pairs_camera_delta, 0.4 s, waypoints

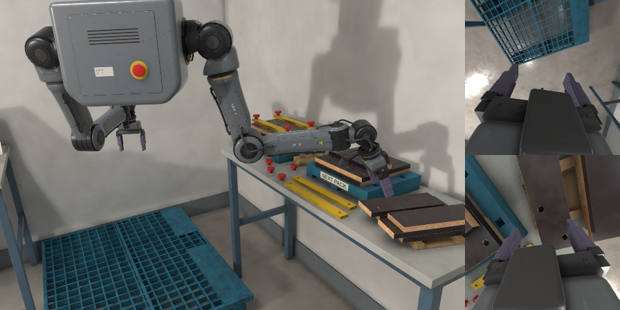R 500 103 1243, 43 83 35, 6 36 -93, 94. L -460 -33 1714, 5 94 34, 100 -3 -7, 94. Base. Camera 1501, -5 -94 -34

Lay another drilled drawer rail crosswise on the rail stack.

R: position x=-2 y=+15 z=-20 rotation rx=-1.5 ry=-5.1 rz=-1.2 | L: position x=+0 y=+0 z=+0 | base forward=+0 left=+0 turn_left=+0.0
